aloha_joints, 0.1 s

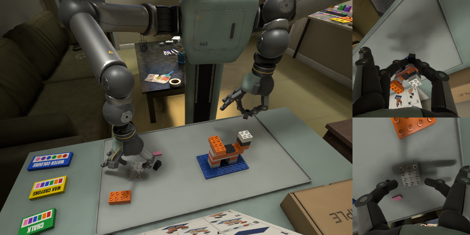R joints 112 45 -128 92 -67 15 -122, 567 -337 40, 1 0 -100, -23 -97 0, 54, tips 0 -37 132, 23 101 131, 0 35 134, -23 102 130. L joints 122 23 -109 115 -69 25 62, 448 60 157, -2 -5 -100, 50 86 -6, 9, tips 0 14 144, 23 -89 140, 0 -12 146, -23 -82 144. Torso joints 629. Base. Camera 937 -195 560, -76 1 -65, 4 100 -3
[2.124, 0.406, -1.905, 2.010, -1.201, 0.429, 1.083, 0.07, 0.000, 0.014, 0.144, 0.023, -0.089, 0.140, 0.000, -0.012, 0.146, -0.023, -0.082, 0.144, 1.959, 0.781, -2.236, 1.598, -1.174, 0.254, -2.134, 0.43, 0.000, -0.037, 0.132, 0.023, 0.101, 0.131, 0.000, 0.035, 0.134, -0.023, 0.102, 0.130, 0.629, 0.000, 0.000, 0.000]

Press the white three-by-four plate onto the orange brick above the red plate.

[2.124, 0.405, -1.905, 2.009, -1.202, 0.430, 1.082, 0.00, 0.000, -0.010, 0.131, 0.023, -0.089, 0.140, 0.000, 0.024, 0.122, -0.023, -0.082, 0.144, 1.943, 0.781, -2.236, 1.596, -1.161, 0.244, -2.133, 0.43, 0.000, -0.037, 0.133, 0.023, 0.103, 0.128, 0.000, 0.035, 0.135, -0.023, 0.103, 0.129, 0.629, 0.000, 0.000, 0.000]
